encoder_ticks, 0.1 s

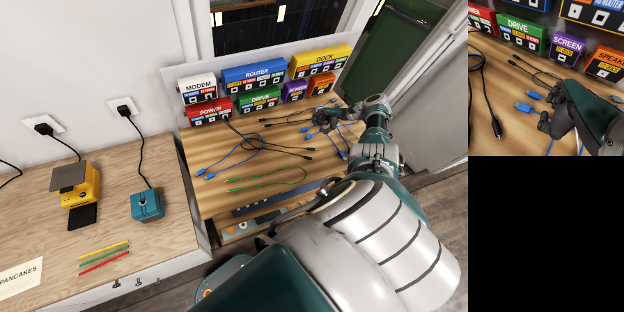R joints 11 53 41 31 73 -80 -55, 356 -652 24, 5 43 -90, 99 -14 -1, 9, tips 18 30 106, 18 65 108, 6 43 74, -10 40 66, -22 39 59. Torso joints 756. Base. Head -34 57. Camera 109 -46 664, 44 -30 -84, -57 -83 0
2173,2652,2509,2401,2874,1133,1421,9,18,30,106,18,65,108,6,43,74,-10,40,66,-22,39,59,756,0,0,2048,1657,2700

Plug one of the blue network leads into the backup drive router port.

2170,2651,2510,2405,2874,1133,1423,9,18,30,106,18,64,108,6,43,73,-10,40,65,-21,39,59,756,0,0,2048,1657,2700
